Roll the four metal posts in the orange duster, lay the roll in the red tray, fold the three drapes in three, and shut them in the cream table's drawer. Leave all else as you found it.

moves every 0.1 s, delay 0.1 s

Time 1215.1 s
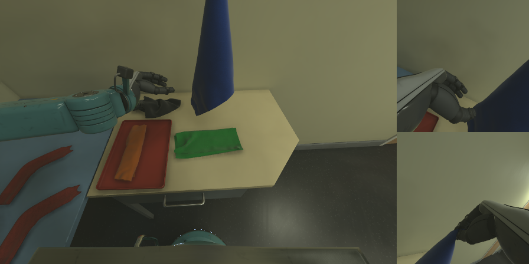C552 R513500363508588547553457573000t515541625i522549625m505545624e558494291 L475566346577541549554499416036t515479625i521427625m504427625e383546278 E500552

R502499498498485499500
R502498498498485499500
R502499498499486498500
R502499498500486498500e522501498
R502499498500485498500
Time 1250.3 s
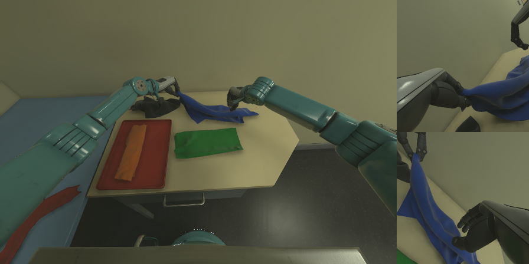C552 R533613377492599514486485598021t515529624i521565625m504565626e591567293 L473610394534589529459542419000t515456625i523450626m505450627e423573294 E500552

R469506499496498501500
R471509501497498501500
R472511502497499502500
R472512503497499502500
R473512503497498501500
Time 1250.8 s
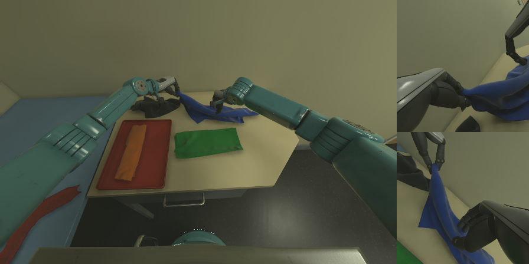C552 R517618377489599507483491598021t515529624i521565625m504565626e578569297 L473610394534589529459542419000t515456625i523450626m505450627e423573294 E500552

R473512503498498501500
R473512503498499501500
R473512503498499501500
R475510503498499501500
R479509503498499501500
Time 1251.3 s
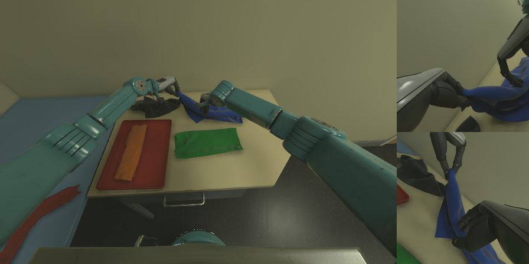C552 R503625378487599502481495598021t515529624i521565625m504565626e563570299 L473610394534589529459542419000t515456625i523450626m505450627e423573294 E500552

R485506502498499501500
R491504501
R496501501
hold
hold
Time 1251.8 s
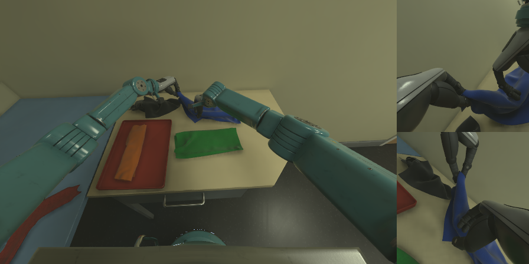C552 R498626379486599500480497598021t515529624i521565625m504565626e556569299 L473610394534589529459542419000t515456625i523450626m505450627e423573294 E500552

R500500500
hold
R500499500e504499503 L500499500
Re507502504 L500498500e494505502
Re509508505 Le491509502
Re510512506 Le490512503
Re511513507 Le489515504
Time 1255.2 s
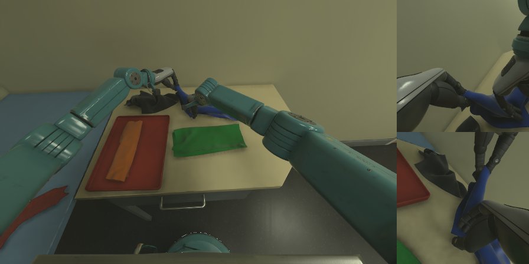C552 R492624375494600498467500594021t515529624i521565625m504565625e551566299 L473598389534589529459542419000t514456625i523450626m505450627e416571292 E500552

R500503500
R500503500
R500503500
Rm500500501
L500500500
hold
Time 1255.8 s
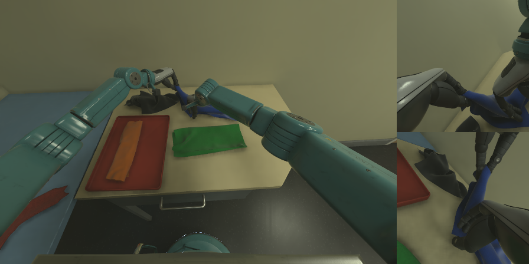C552 R492624375494600499467499594020t515529624i521565625m504564624e551566299 L473598389534589529459542419000t514456625i523450626m505450627e416571292 E500552

Rm501501501
hold
Rt500502500i500498500m500500501
R501503498t500505500i500496500m500497501
Ri500495500
R501504497t500505500i500495500m500496501
R501504497t500504500i500495500m500496500
R501503497t500504500i500495500m500496501
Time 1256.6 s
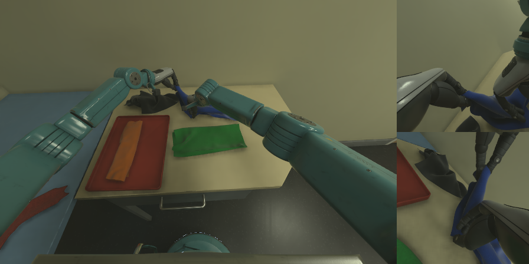C552 R492624375494600499466499594008t515535624i521558625m504558624e552567299 L473598389534589529459542419000t514456625i523450626m505450627e416571292 E500552

R502503497t500504500i500495500m500496501
R502503497t500504500i500495500m500496501
R502504497t500504500i500495500m500496500
R501504497t500505500i500495500m500496501
R501504497499500499500t500505500i500494499m500496501
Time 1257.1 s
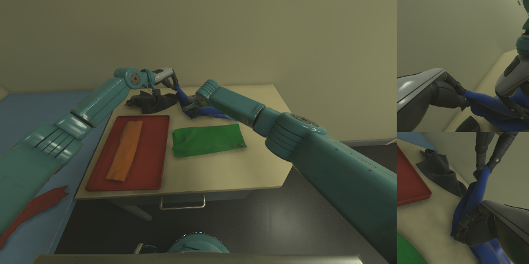C552 R493624374494600499467499594000t515540625i521552626m504552625e554567299 L473598389534589529459542419000t514456625i523450626m505450627e416571292 E500552

R501504496t500506500m500496501
R502504497t500506499m500496500
R502504498t501507499m500499500
Rt502515494i498489496m500497498
Rt503524489i497483492m500494496
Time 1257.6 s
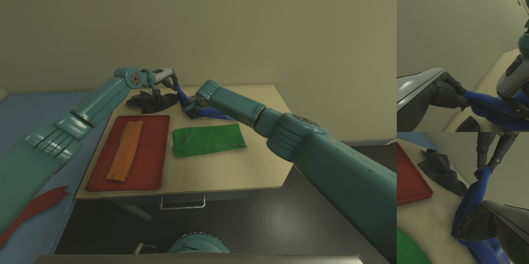C552 R493624373495600499466500594000t515542625i522550626m504548625e554567299 L473598389534589529459542419000t514456625i523450626m505450627e416571292 E500552

Rt504528487i497480491m501492496
Rm501493496
R501502500t504525488
hold
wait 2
R501498499
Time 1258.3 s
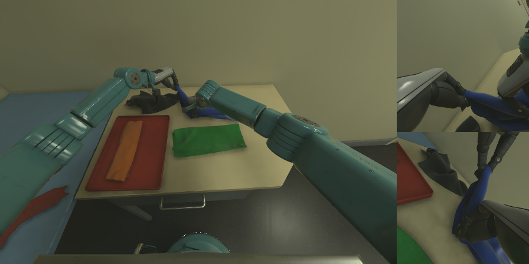C552 R493624373495600498466500594000t514545624i522549625m505546624e554567299 L473598389534589529459542419000t514456625i523450626m505450627e416571292 E500552

R502496499
R503491498
R504487497
R504485497
R504485498
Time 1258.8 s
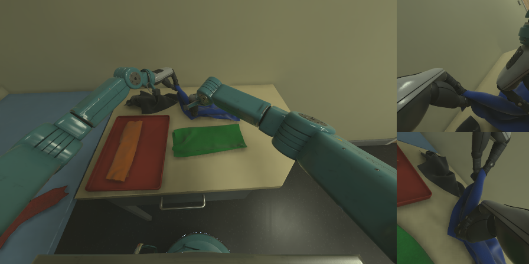C552 R495619371495600498467500594000t514545624i522548625m505546624e559566299 L473598389534589529459542419000t514456625i523450626m505450627e416571292 E500552

R503488498
R503492499
R501496499t501498500i499502500m499504501
hold
R500500500t500498500i500502500m499504502
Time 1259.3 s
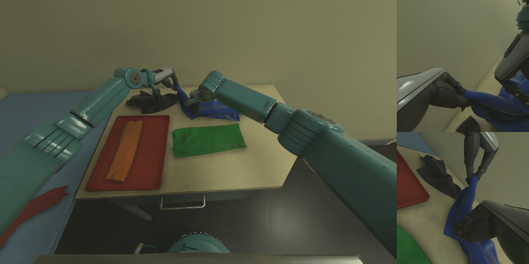C552 R496615371495600498467500594000t515543624i522552626m504548624e561565300 L473598389534589529459542419000t514456625i523450626m505450627e416571292 E500552

Rt500505498i500496499m499501501
Rt500503499i500497499
hold
Rt500502499
hold
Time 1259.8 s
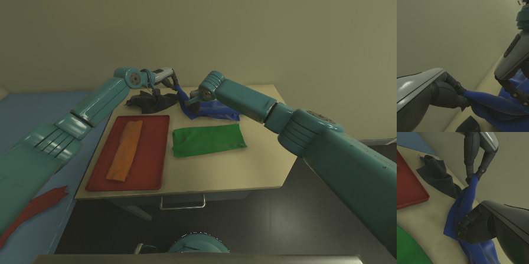C552 R496615371495600498467500594000t514543624i522551626m503549625e561565300 L473598389534589529459542419000t514456625i523450626m505450627e416571292 E500552

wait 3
L500499500
R500499499t500497500i500503500m500505500 L501497501
R499499498501501501500t500488500i502513501m499512500 L501495503
R499499497501502501500t500484500i500513500m500514500 L502493504
R499499496501502500500i499512500m501512500 L503491504
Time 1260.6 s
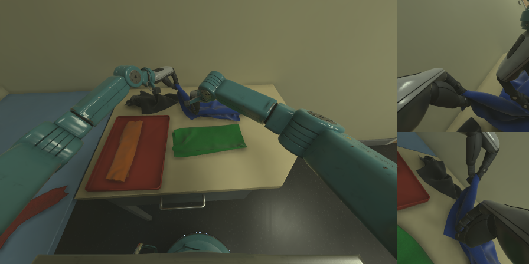C552 R495615370494600499468499595010t514535624i523561626m503559625e562566300 L473596390534589529459542419000t514456625i523450626m505450627e417570292 E500552

R499498496501502500500 L503491504
R498498496501502500500t501498500i499502500 L503491504
R498498496501502501500 L503491505
R499498496501502501500t501501501 L503491505500501499500
R499498497 L502493504
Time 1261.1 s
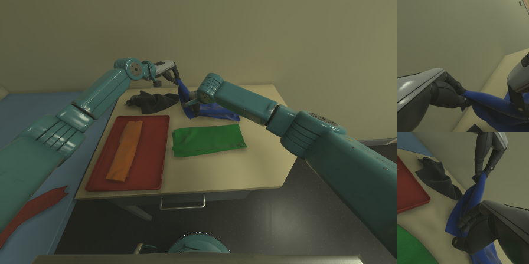C552 R495614368494600501471497596023t515528624i521566626m504566625e563567299 L475591393535589529458542420000t514456625i523450626m505450627e419567295 E500552

R499499497500501500500 L502494502500500500500
L501496502
R500500499500501500500
hold
hold
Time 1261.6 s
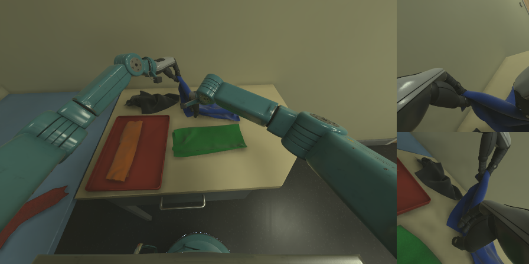C552 R494614367493600502473497596022t515528625i521566626m504566625e563567299 L476589394535589529458542419000t514456625i523450626m505450627e420565295 E500552

R500500500
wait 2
R498501502501502500500
R496503504502504500500
R492506506503506500500
R490507508503508500500
R489507510504509500500
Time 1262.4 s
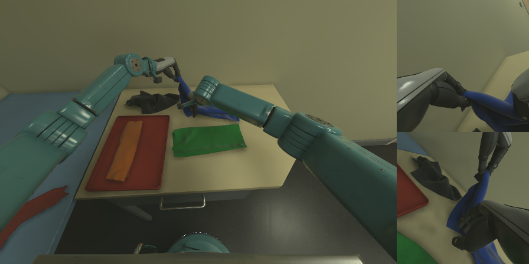C552 R491616370494600506481493598022t515528625i521566626m504566625e558568299 L476589394535589529459542419000t514456625i523450626m505450627e420565295 E500552

R489507510504509500500
R490508510503508500500e478497499
R492508510503507500500e480494500
R495508510502505500500e482494499
R498508509500503500500e483494499
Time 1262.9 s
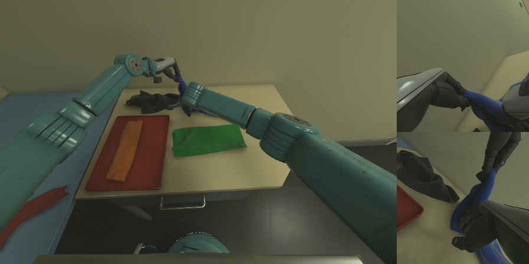C552 R487619375495599511494488599022t515529625i521566626m504566625e547566298 L476589394535589529459542419000t514456625i523450626m505450627e420565295 E500552

R499508509499502500500e482494498
R499508509500502500500e482494498
R500507507500502500500
R500504505500502500500
R500501503
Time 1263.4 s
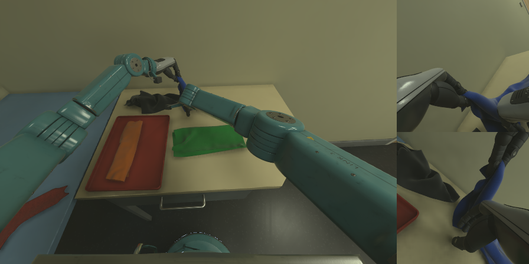C552 R487624379495599510498489599022t515529625i521566626m504566625e538563297 L476589394535589529459542419000t514456625i523450626m505450627e420565295 E500552

hold
hold
hold
R501500500 L499501501
R502500500499500500500 L498503502
R503500500498500500500 L497505503501501500500
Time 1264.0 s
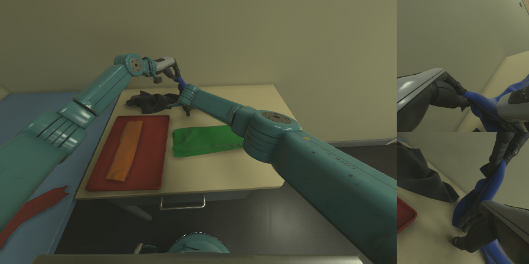C552 R487624380495599511499489599022t515529625i521566626m504566625e538563297 L475590394535589529459542419000t514456625i523450626m505450627e421565296 E500552

R504499499497500500500 L496508504
R504498498497500500500 L495510506502501499500
R504498498497500500500 L495510507502501499500
R504498499497500501500 L494510507502501499500
R505498499496500501500 L494509507
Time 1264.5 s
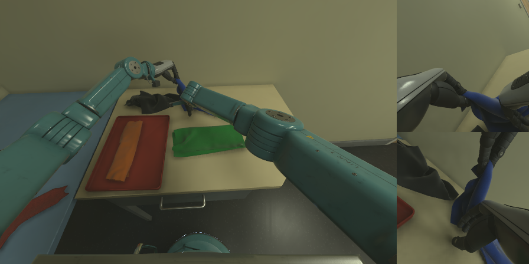C552 R489623379495600505499494600022t515529625i521566626m504566625e540563298 L473594397536588530458545421000t514456625i523450626m505450627e424566296 E500552

R505498499496500500500 L495509506501502500500
R505499498497500500500e504495503 L496508505501502500500
R503499498498500500500e504495503 L497507504501501499500
Re502496502 L498505503
R500499500 L499502501501500500500
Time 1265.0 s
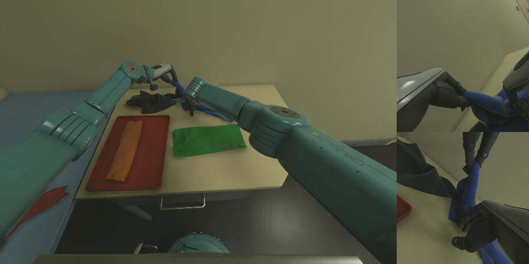C552 R491622378495600500499500600022t515529625i521566626m504566625e541561299 L471599400538587531457547423000t514456625i523450626m505450627e428565297 E500552

hold
hold
hold
hold
R500500500 L500499500
R500499500e505502503 Le495503501
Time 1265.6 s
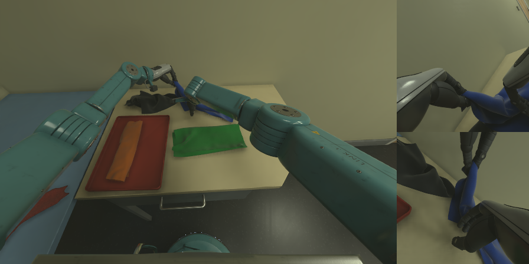C552 R491622378495600500499500600022t515529625i521566626m504566625e541560299 L471599400538587532457547423000t514456625i523450626m505450627e428566297 E500552

Re510506507 L500499500e491509502
Re513509509 Le488514502
Re513510510 L499499501e487515503
Re513512511 L500498500e486516504
Re513513511 Le486517505
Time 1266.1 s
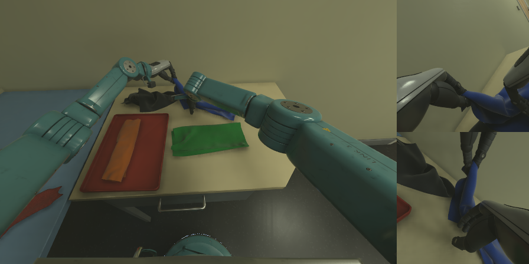C552 R491615375494600500499500600022t515529625i521566626m504566625e548558300 L470591397538587532457547423000t514456625i523450626m505450627e422565295 E500552

Re512513511 Le487517505
Re510511510 L500500500e489516505
R500500500e508510509 L500500500e491513505
Re506509507 Le493511504
R500501500 L500501500
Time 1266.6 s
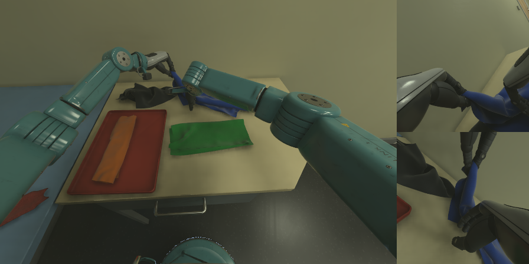C552 R491605370495600500499499600022t515529625i521566626m504566625e553554301 L471582392538587532457547423000t514456625i523450626m505450627e416563293 E500552

Re501504502 Le498504502
hold
hold
L500500500
hold
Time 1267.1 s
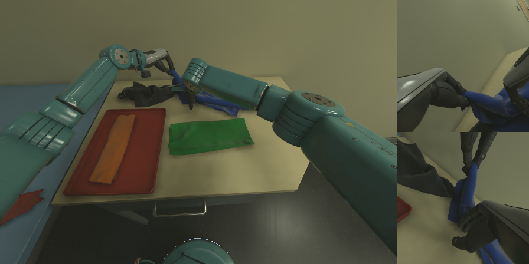C552 R491604370495600500499500600022t515529625i521566626m504566625e553554301 L471580392538587532457547423000t514456625i523450626m505450627e416563293 E500552

hold
hold
R499500500501499500500t500502500i500498500 L500501500500501500500
R498499501502498499500t500505500i500494500m500496501 L499500500500502500500
R496499502504497499500t500505500i500494500 L499500500500503500500
R494498503506496499500t500505500i500494500m500495500 L499500500500503500500
